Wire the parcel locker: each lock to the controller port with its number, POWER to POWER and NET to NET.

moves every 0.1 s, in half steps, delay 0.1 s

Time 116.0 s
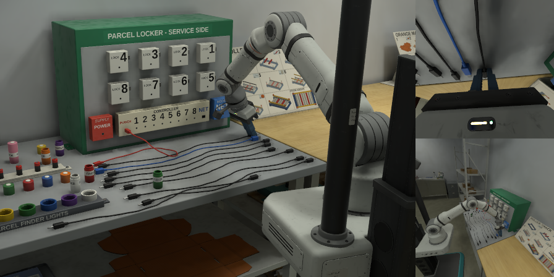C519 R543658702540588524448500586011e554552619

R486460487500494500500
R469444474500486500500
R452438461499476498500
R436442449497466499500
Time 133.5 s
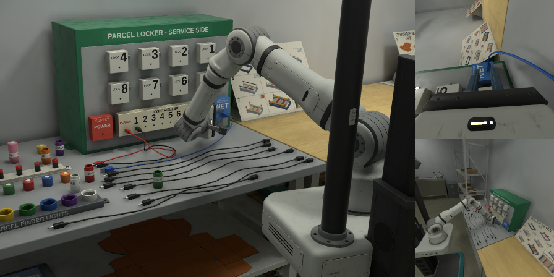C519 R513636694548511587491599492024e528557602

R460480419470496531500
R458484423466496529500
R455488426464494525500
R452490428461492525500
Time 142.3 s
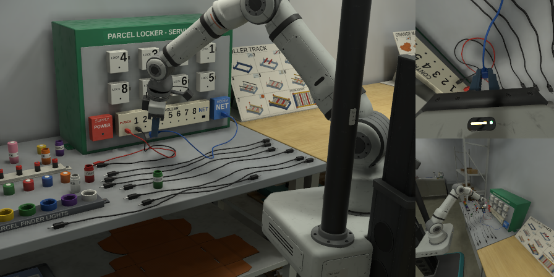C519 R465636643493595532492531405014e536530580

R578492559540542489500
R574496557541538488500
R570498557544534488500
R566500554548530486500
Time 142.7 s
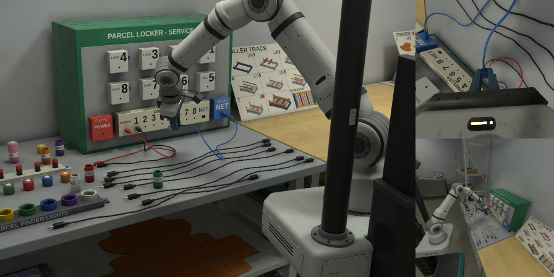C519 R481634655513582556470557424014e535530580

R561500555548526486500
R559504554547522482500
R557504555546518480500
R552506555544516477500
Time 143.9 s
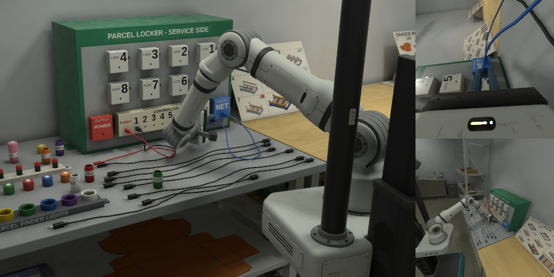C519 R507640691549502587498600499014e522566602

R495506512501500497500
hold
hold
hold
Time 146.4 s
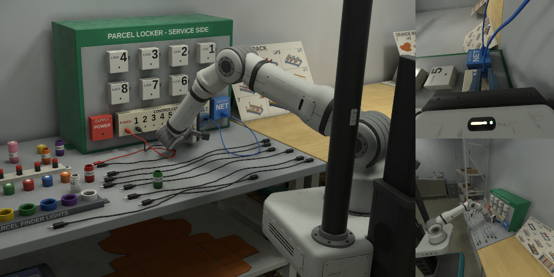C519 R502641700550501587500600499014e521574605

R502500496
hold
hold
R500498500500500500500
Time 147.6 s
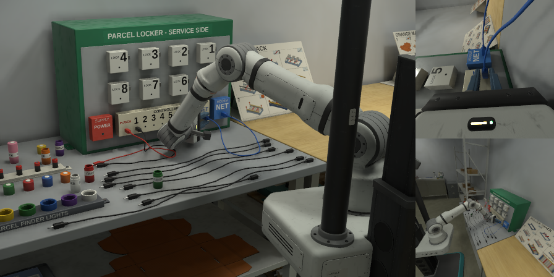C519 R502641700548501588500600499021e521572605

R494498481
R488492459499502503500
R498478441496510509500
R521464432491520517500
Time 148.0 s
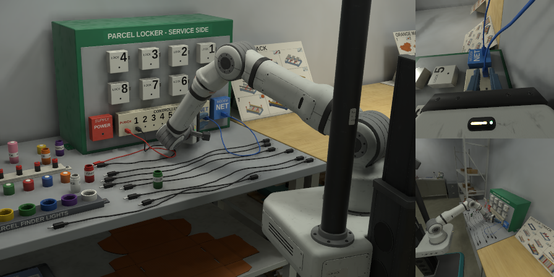C519 R501640694549502587498600499021e520568601

R541462439487530526500
R555468452485538534500
R562478467485542538500
R562484476488544539500
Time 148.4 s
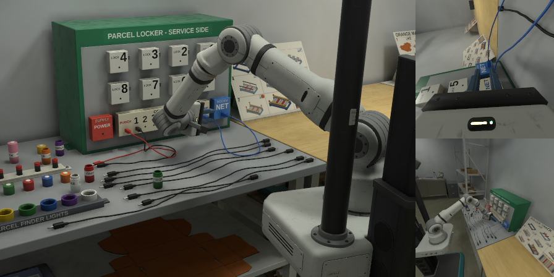C519 R509633683565520574478597492021e525554597

R561490481491544540500
R557494486494542542500
R557496490499542542500
R554498494501542541500
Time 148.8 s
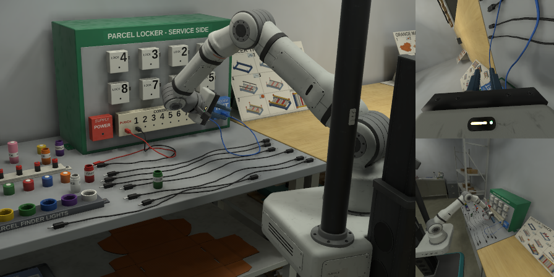C519 R522631679574545550449586498021e533546599

R550502499503542542500
R548502500508542542500
R548504503510542541500
R545508506513542539500
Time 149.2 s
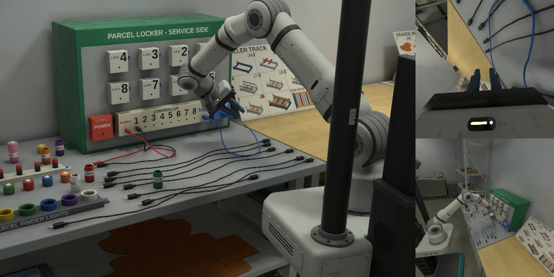C519 R532632679569566530428567520021e543540602

R544512509516542537500
R543512510519542537500
R542514513521540536500
R541518516524540534500
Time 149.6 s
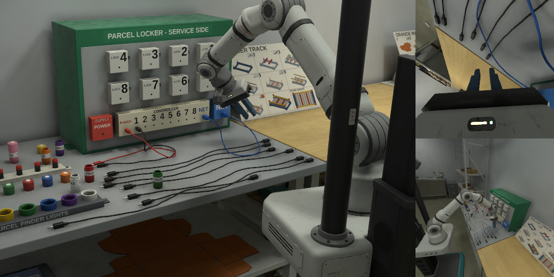C519 R541634682556580519424542549021e553536604

R538526518527542531500
R538532518529542530500
R532538516527536524500
R527542515524530518500
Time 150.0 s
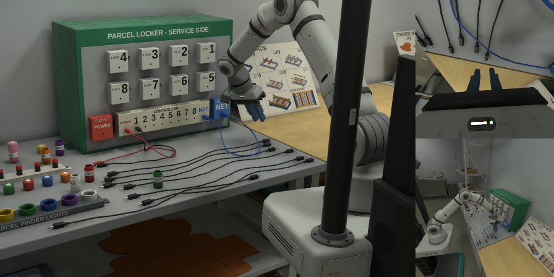C519 R549640686543588521436513576021e560534606

R517544509516520512500
R510540506508510507500
R504524502504504502500
hold
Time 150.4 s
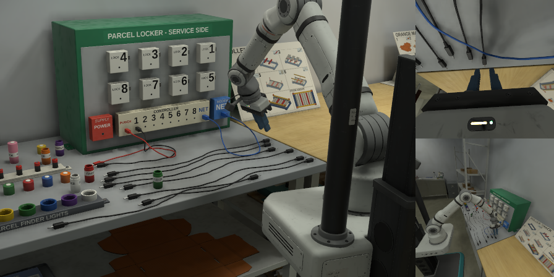C519 R552648687539589524446501584021e560536608

hold
hold
R504514500502500499496
R508528502
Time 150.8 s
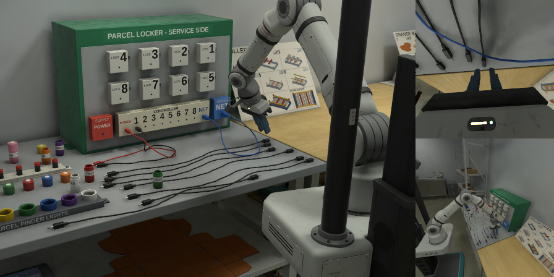C519 R553650687540588525446500584018e560536609

R505534501
R503530501
R500522500501500502500
R500514500
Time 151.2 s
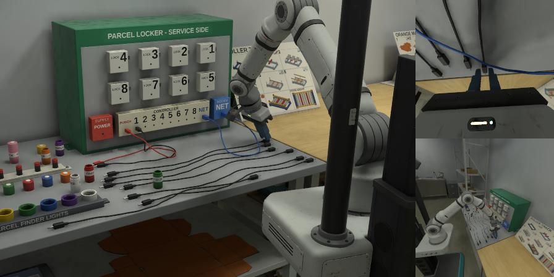C519 R554656688540588525446500584017e559539611

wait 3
R500500500
R500500500500500500483
hold
hold
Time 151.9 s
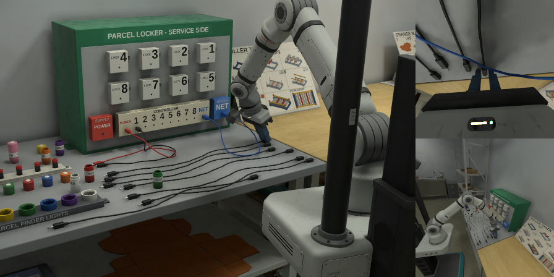C519 R554657688539588525446500584016e559540612

hold
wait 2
R499496498
R493478495500498500500
R482456492500494500500
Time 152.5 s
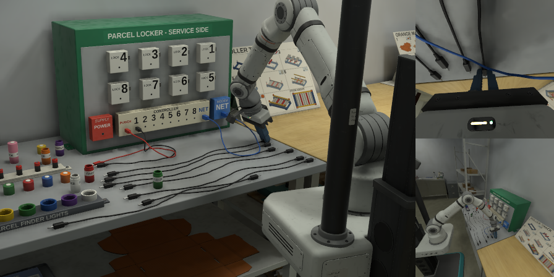C519 R553656688539588525446500584011e559539611

R461440483500484500500
R439436475500472500500
R417442467500460500500
R405450463500454500500
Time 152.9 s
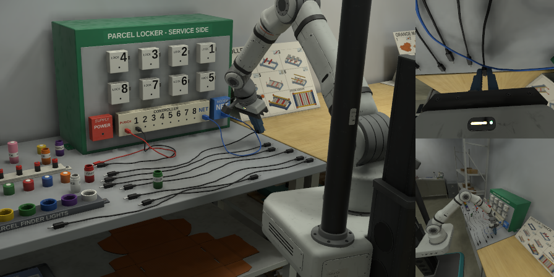C519 R544644684535588531434500575011e558531601

R401462460499450498500
R399470461500448500500
R397478462500448500500
R396484460498448501500
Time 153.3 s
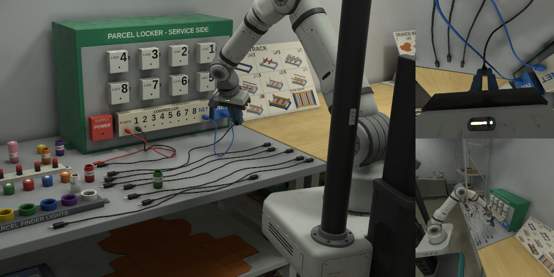C519 R523637675522588542412500547011e553526591

R396490460498448501500
R397492462500448500500
R397496462500448500500
R396498463500446500500
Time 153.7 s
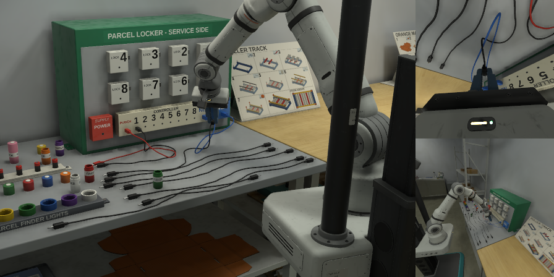C519 R501634667506588547401501511011e549525586

R395504466499446503500
R394506468499448503500
R392510477500450500500
R392514484500450500500
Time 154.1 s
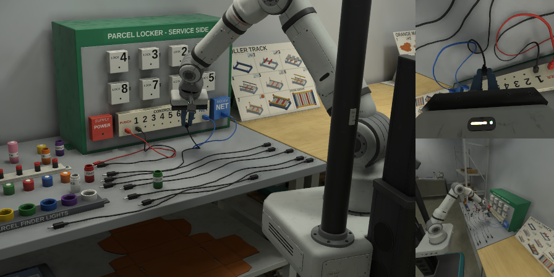C519 R480635659487588545404500473011e542527584

R401518497500458500500
R418518510501468502500
R441516522501480502500
R464514525500490500500
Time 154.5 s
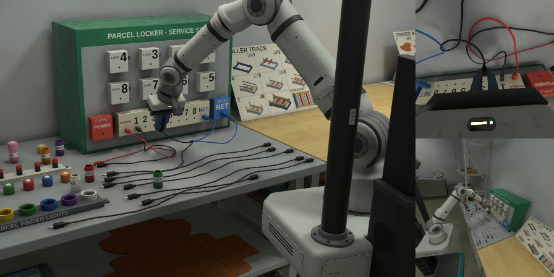C519 R460639659476588540415500448011e535535587

R484506516
hold
hold
hold
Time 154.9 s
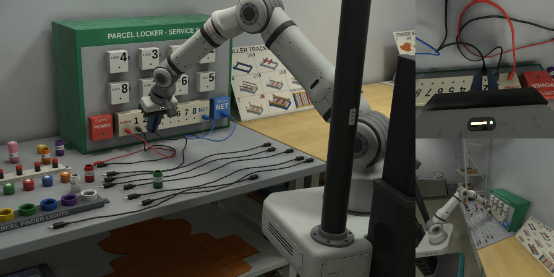C519 R457640662475588540416500446011e533538589

hold
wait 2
R495500515498500501500
R487502526
R487502526
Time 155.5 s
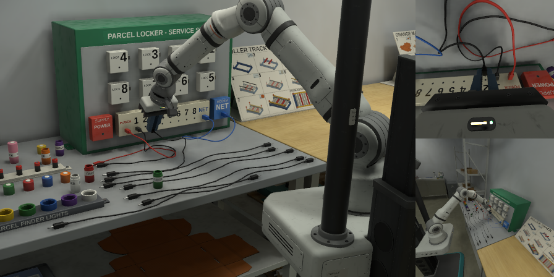C519 R456640663475589539416500446011e533540591

R491500517
R493498511
R494500510
R496500509
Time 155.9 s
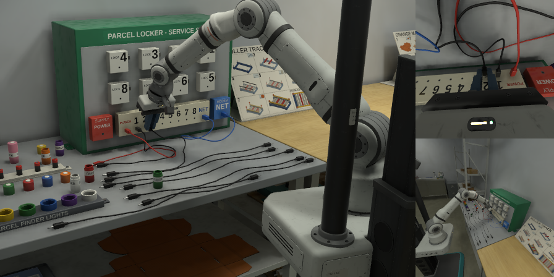C519 R454641667474589539416499446011e532542592

hold
hold
hold
R496500509
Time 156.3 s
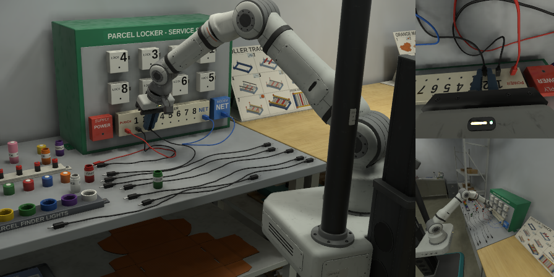C519 R454641667474589539416499446011e531542592

R493500516
R490500519
R489500520
R491500517
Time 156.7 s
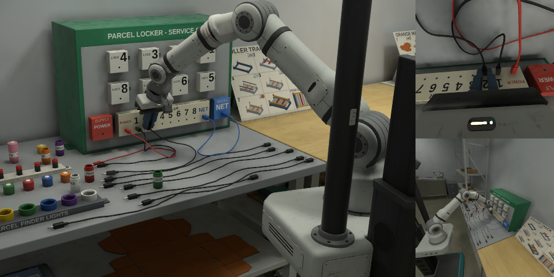C519 R453641669475589538416500446011e530544594

hold
hold
hold
R490500519
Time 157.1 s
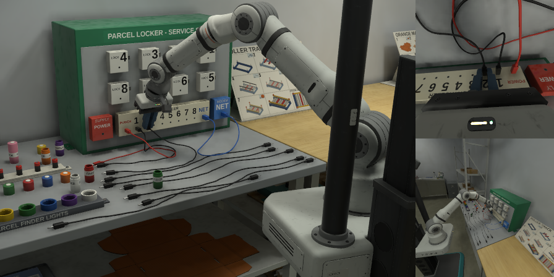C519 R453640669475589537416500446011e530545594

R489500520
R494500510
R501500502
R503500498
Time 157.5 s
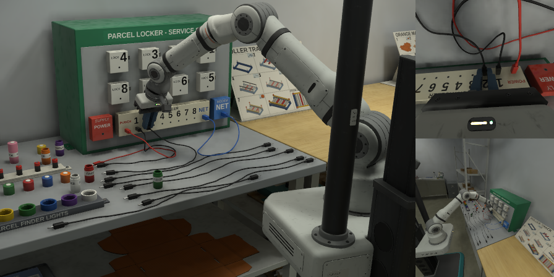C519 R453641669475589538416500446011e531544593

hold
hold
R502498499500500500500
hold
hold
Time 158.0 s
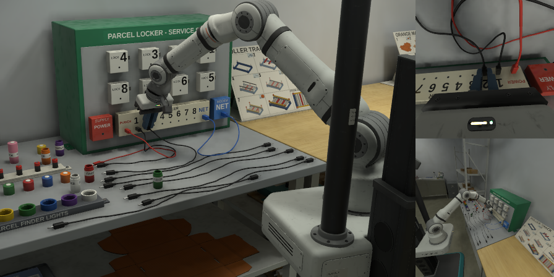C519 R453641669474589539416499446011e531543593

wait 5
R500498500500500500510
hold
hold
hold
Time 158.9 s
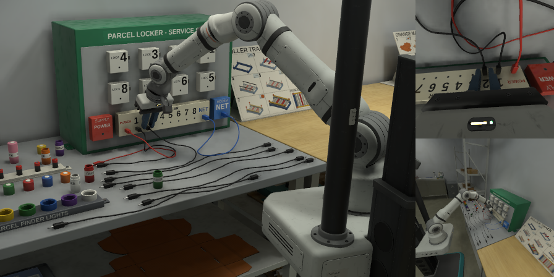C519 R453640669474589539416499446021e531543593

hold
R507490492
R516472479500502500500
R535458464500506500500
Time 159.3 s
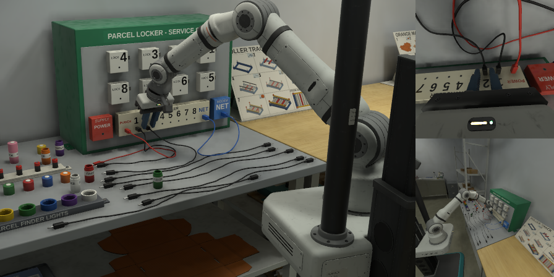C519 R454638667474589539416499446021e532541592

R559456450500514500500
R583466452500524500500
R600476466499536498500
R607488482499544498500
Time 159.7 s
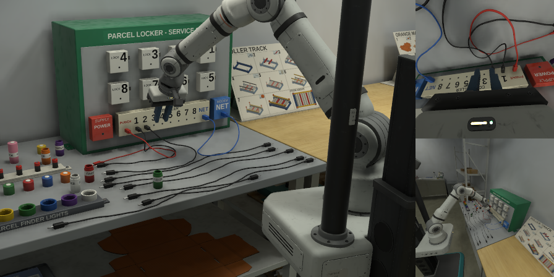C519 R470631659481588543408499460021e542528583

R608494496499548498500
R608496503500550500500
R604498509500550500500
R603502515499550498500
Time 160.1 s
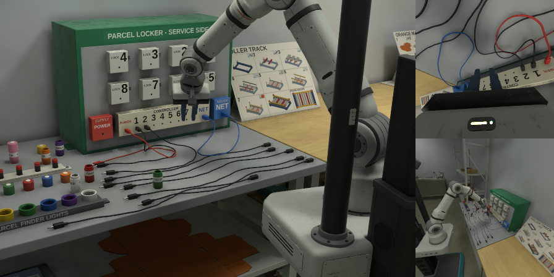C519 R492630659496588546400499494021e550522581

R601506518499552498500
R600508521499552498500
R598508522500552500500
R596512523500552500500
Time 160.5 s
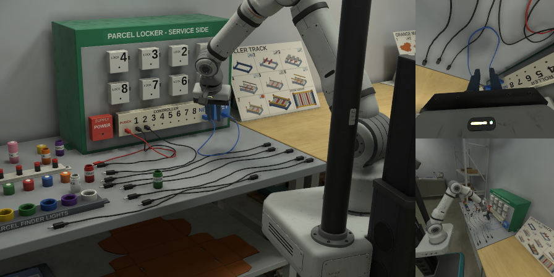C519 R513631664514589544405499531021e554521583

R596514526499550498500
R595518529499550498500
R595520529501552497500
R593528530502552499500
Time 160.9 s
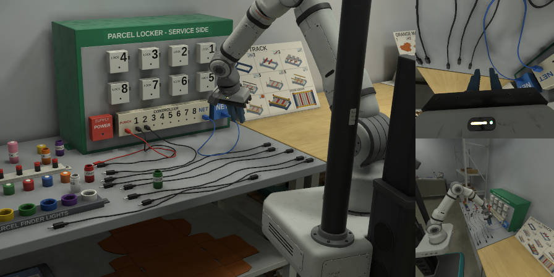C519 R533635670529589536423500563021e558523590

R591534531500550500500
R580540528500544500500
R566546522499536498500
R544546516500524500500
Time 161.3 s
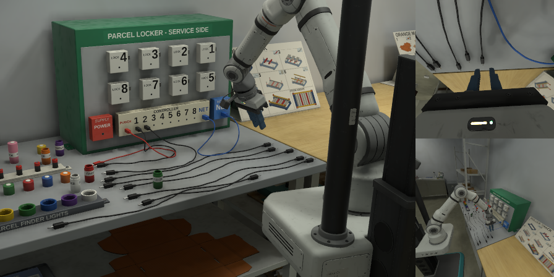C519 R549643675539589524447500585021e560528600

R526540508500514500500
R511526503
hold
R500502500
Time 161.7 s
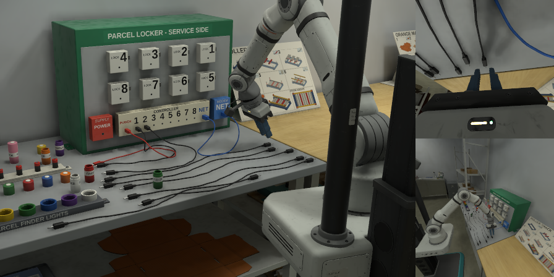C519 R553649677541589522452500588021e560532604

hold
hold
R500510500502498499500
R501526502502492499500
R501534502
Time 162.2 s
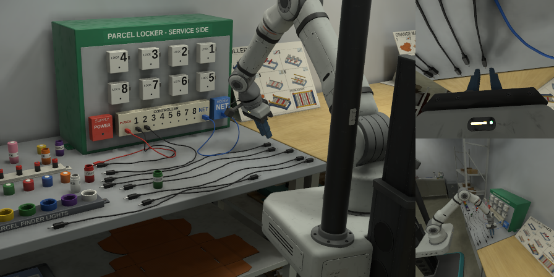C519 R553651677541588523451500587021e559533605

R501532502500496500500
R502526499
R500518500
R500508500
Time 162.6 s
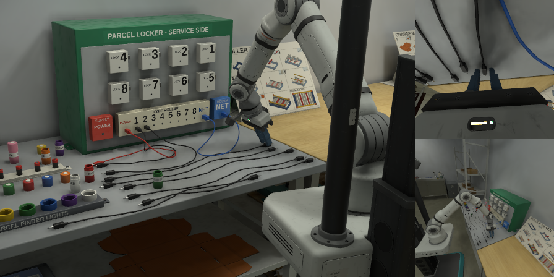C519 R553657677540588524449500586021e558535607

hold
hold
R500500500500500500479
hold
hold
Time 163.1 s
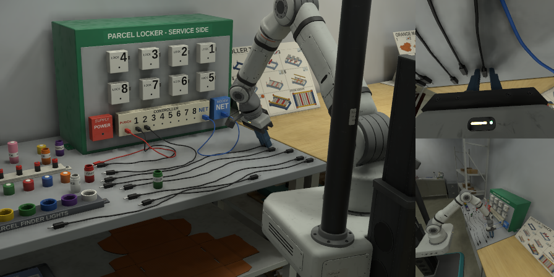C519 R553658677540588524449500586021e558536607

hold
hold
hold
hold
R496486498500498500500
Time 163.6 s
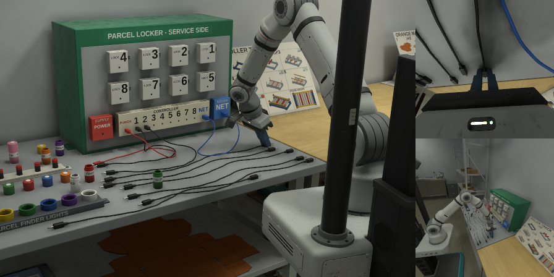C519 R553658677540588524449500586011e558536607

R491466496500496500500
R472448491500488500500
R451436487500476500500
R429438481500464500500
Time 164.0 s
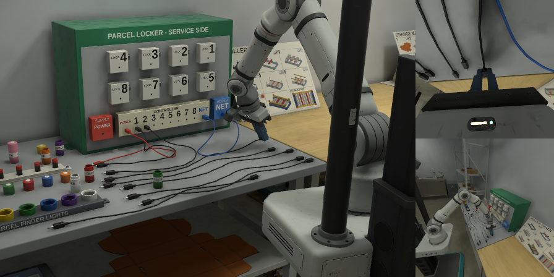C519 R547648676538588528441500581011e558530601

R416446479500456500500
R407458479500450500500
R405466479500448500500
R405474479500446500500
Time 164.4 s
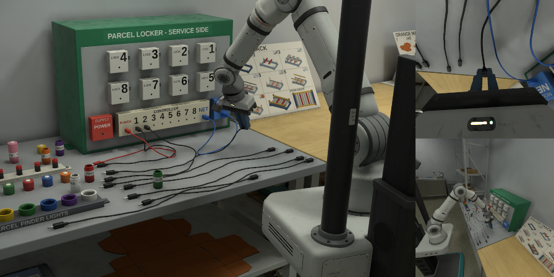C519 R529639671526588539417500556011e555525591

R406482478500446500500
R405486479498446501500
R405490479498448501500
R403494480500448500500
